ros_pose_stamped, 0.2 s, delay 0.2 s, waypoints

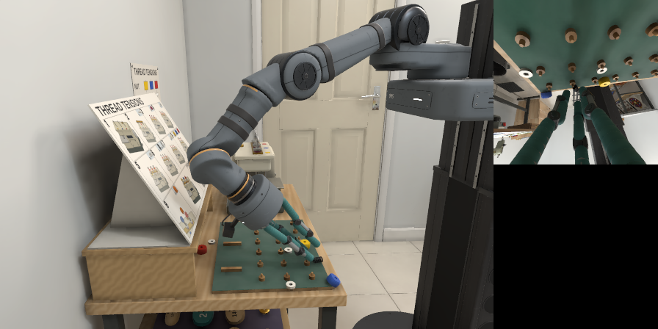R 421 208 48, -68 -13 -72, 51 -79 -34, 24. Base. Camera 561 832 413, -2 -96 -26, -100 2 -2
pose: {position: {x: 0.4212, y: 0.2085, z: 0.0476}, orientation: {x: -0.871, y: -0.319, z: 0.367, w: 0.061}}
gripper: {position: 0.0242}
base: {forward: 0.0000, left: 0.0000, turn_left: 0.000}

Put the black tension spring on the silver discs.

pose: {position: {x: 0.4122, y: 0.2059, z: 0.0397}, orientation: {x: -0.873, y: -0.319, z: 0.364, w: 0.064}}
gripper: {position: 0.0236}
